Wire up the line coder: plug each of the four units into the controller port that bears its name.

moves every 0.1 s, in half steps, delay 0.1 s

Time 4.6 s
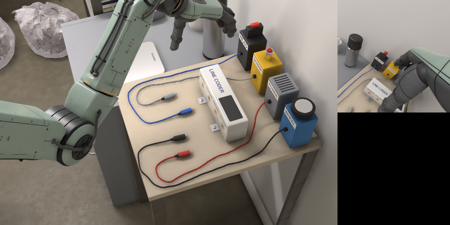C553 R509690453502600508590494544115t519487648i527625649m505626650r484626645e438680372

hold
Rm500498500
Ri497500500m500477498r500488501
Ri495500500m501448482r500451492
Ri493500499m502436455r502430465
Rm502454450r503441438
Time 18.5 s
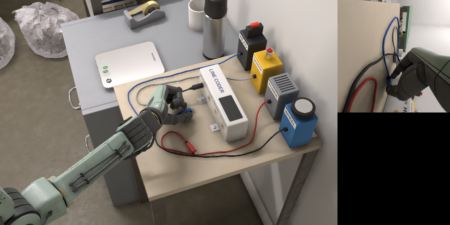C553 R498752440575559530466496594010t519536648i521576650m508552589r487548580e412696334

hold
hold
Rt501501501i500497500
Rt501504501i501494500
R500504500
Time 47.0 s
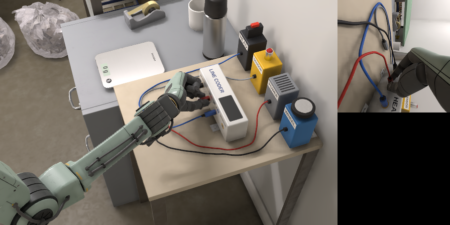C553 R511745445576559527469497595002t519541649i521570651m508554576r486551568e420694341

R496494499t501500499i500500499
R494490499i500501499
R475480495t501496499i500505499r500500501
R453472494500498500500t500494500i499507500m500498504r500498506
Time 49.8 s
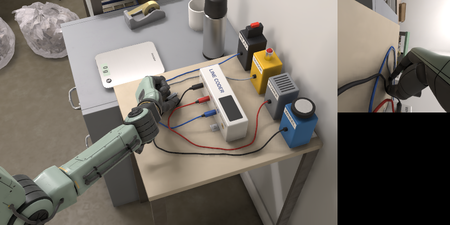C553 R488753454564558551440497580009t518537649i521576650m508552589r486549580e417695340

Rt501502500i500498500
R500504500t501506500i500495500
Ri500494500
Rt501506500i501493500
Rt501505500i501492500
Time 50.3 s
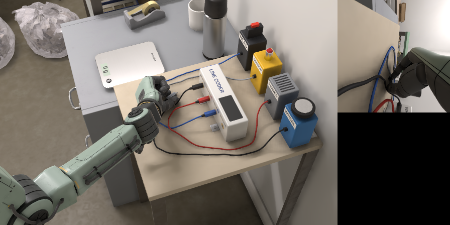C553 R488753454564558551440497580003t519541649i521574651m508552589r486549580e418695340

Rt501501500i501495499
Rt501509497i502488496m500500499r500500499
Rt502516495i503481494m500500496r500500496
R500502498t502520493i504477492
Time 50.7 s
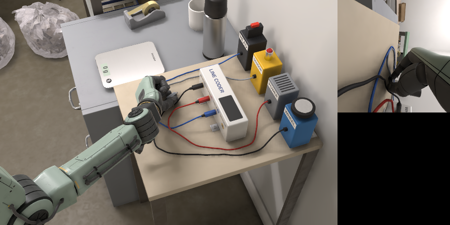C553 R488753454563558551440496580000t519543649i521572651m508552589r486549579e418695340

R500488498m500500496r500500496
R500468498m500500496r500500497
R505444495500504500500t502514496i503484495m500500496r500500497
R510432485500508500500t502510498i502488497m500500496r500501497
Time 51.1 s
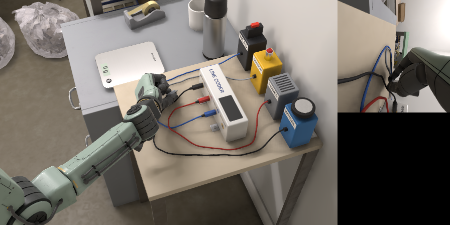C553 R488748454563559550440497580000t519543649i521571651m508552583r486549574e417695339

R521444465500514500500m500500496r500501497
R535466445500518500500t501512497i501487496m500500496r500501497
R542486436500520500500t501514496i502485495m500500497r500501497
R543498434500522500500t502515495i503484494m500501497r500501497
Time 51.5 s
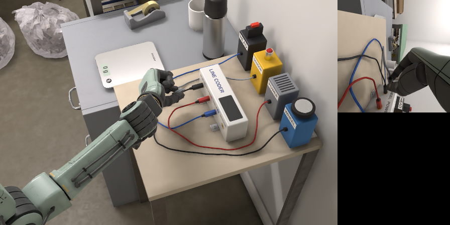C553 R494738444568559543449497586000t519543650i521571651m508552578r486550570e413696335

R543500434500522500500t502517495i503482494r500501498
R541500434500520498500t502519494i503481493m500501498r500501499
R544504436500518498500t502520493i503479492
R544508439500516498500
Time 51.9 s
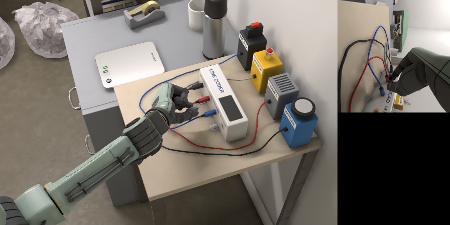C553 R503738428574559532463496593000t519543649i521570651m508554576r486551568e409696330

R542518454500510500500t502517494i503482494
R538528469t502516495i503483495
R530528482t502514496i503485495
R521524493t502510497i502488496
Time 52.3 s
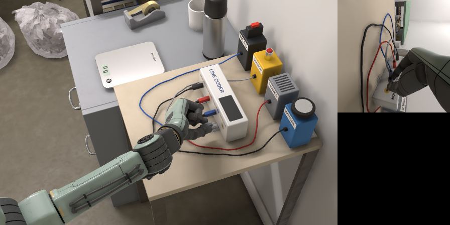C553 R512742419576559528468496595000t519543649i521571651m508554575r486551568e409696329

R510512499
Rt501511497
hold
hold
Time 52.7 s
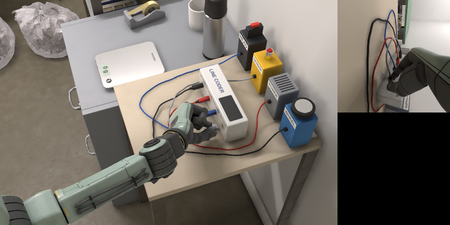C553 R514745419576559528468496595001t519542649i521570651m508554575r486551568e411696330

R506500503500506498500
R513500506500510498500
R513500506
R511500505
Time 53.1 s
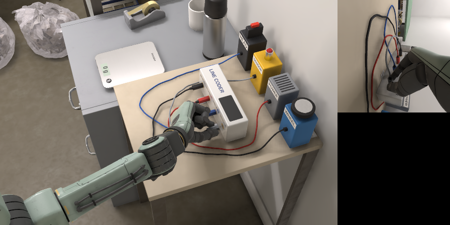C553 R516745419578558524473497596001t519542649i521570651m508554575r486551568e411696331

R510500503
R510498503
R508498503t501513496i502487496
Rt501515496i502486496
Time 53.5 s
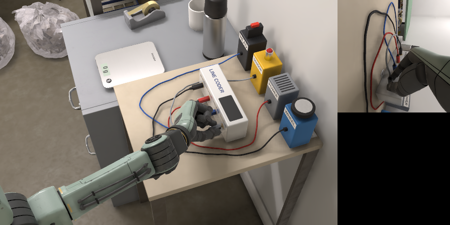C553 R518745420578558524472497596001t520542650i522570651m508554575r486551568e413696332

Rt501517495i502484495
Rt501518494i503482494
Rt502523492i504477491m500500501
R510500503t503534486i506467485
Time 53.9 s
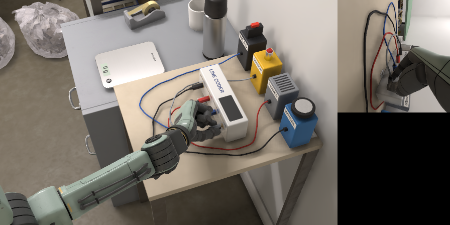C553 R518745420578558524472497596000t520543649i522570651m508554575r486551568e413696332

R512500502t504537483i507462481
R516500502t504538483
R517502504
R519500505
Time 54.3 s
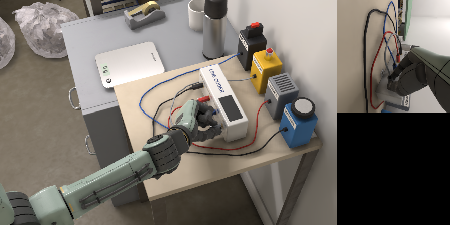C553 R518745420577559524472497596000t520544649i522570651m508554576r486551568e414696332

R523500507
R527500506
R527500506
R521502505
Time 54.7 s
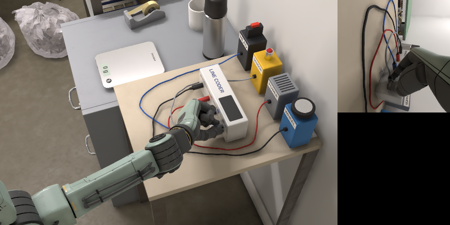C553 R520745420577559524472497596000t520544649i522570651m508554576r486551568e415696333

hold
hold
R514502502
R506502501
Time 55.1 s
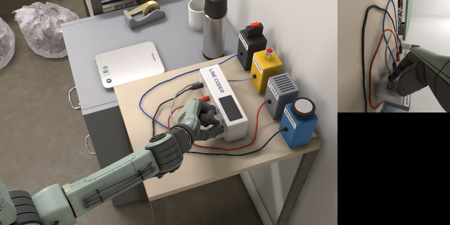C553 R520745420577559524472497596000t520544649i522570651m508554576r486551568e416696333

R502502500
R498502498
R498502498
hold
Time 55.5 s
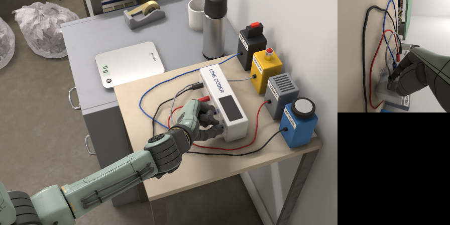C553 R519745420578558524473497596000t519544649i522570651m508554576r486551568e414696332

hold
R498500498t502520494i503480493
Rt501500500i500499500
R495500497t500499500i500501500
hold
R496496499t500500499i500500499
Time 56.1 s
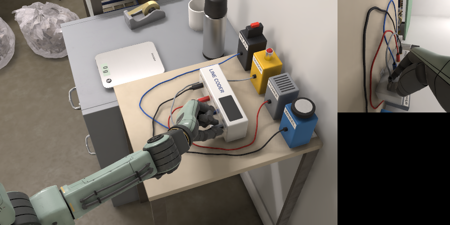C553 R519745420578558524473497596002t519542649i521573652m508554576r486551568e414696332

R494488499t500499499
R487474496t501495499i500503499m500500501r500500501
R479460493t501493500i500506499m500499506r500498505
R468446488t501491500i499508499m500499504r500499506
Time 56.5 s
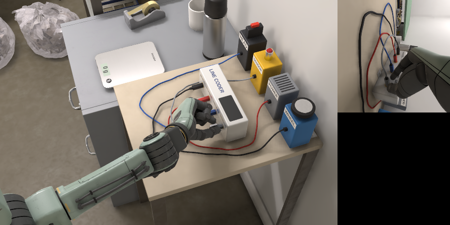C553 R516741419578558524473497596006t519539648i521574650m508554577r486551568e412696331

R458436486t500491500i499509500m500499508r500499506
R451434482t500490500i499510500m500500506r500499506
R449438483i499507500m499500506r500499505
R451446484r500499504
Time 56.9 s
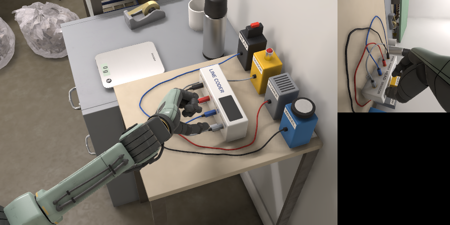C553 R507727416578558524473497596022t519528649i520585650m508552586r486549577e404696326

R458454488m500500503
R466464490m500500502
R475474491
R487486496
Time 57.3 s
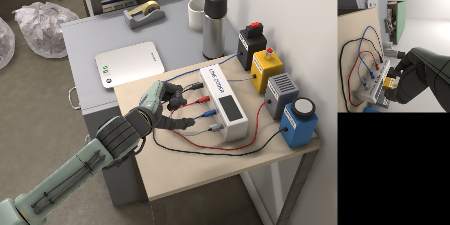C553 R498717413578558524473497596026t519525649i520588650m508552589r486549579e397696321

R498496498i500499500
hold
hold
hold
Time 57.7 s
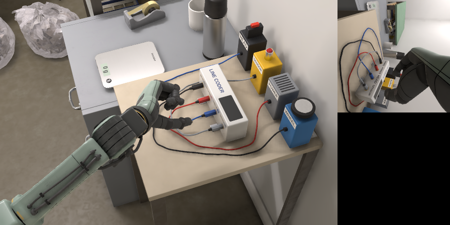C553 R497716413578558524473497596026t519525649i520587650m508552589r486549579e396696320

hold
hold
hold
hold
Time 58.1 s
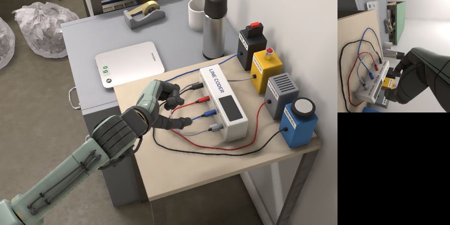C553 R497716413578558524473497596026t519525649i520587650m508552589r486549579e396696320

hold
hold
hold
hold
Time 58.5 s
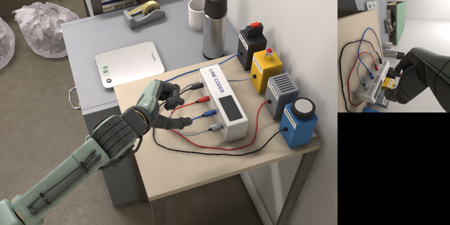C553 R497716413578558524473497596026t519525649i520587650m508552589r486549579e396696320

done
